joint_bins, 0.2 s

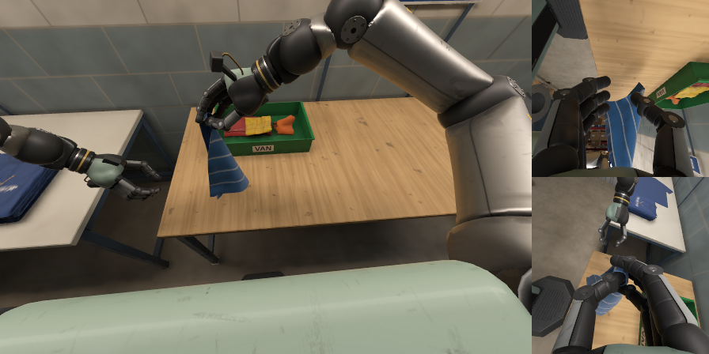R joints 90 34 -65 113 -57 15 156, 473 94 400, 2 81 -58, 92 22 34, 0, tips 0 -1 144, 23 -5 144, 0 12 150, -23 -5 144. L joints 119 82 -123 112 -61 34 -52, 444 310 203, 3 -63 -78, 100 3 2, 29, tips 0 24 145, 23 -23 146, 0 -23 147, -23 -23 147. Torso joints 742. Base. Head -5 55. Camera 126 -5 657, 57 -5 -82, -9 -100 0

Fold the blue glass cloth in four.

136 122 129 117 118 135 141 0 128 128 128 128 128 128 128 128 128 128 128 128 118 133 128 119 148 146 126 67 128 130 128 128 127 128 128 127 128 128 128 128 128 128 128 128 128 128
